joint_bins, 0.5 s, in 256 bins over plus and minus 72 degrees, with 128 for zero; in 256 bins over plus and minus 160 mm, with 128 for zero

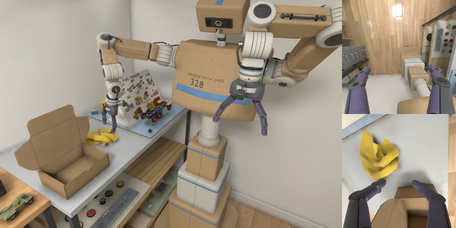R joints 113 59 -132 121 -76 -11 77, 308 -450 137, 5 -25 -97, 31 92 -22, 58, tips 0 -38 146, 0 37 147. L joints 135 20 -108 99 -84 41 -106, 365 188 378, 0 0 -100, 0 -100 0, 126, tips 0 75 146, 0 -74 147. Torso joints 610. Base. Camera 950 260 690, -78 -42 -46, -49 87 3

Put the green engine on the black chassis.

120 154 122 128 123 95 189 117 128 128 128 128 128 128 128 128 128 128 128 128 128 255 128 128 128 128 128 128 129 128 128 128
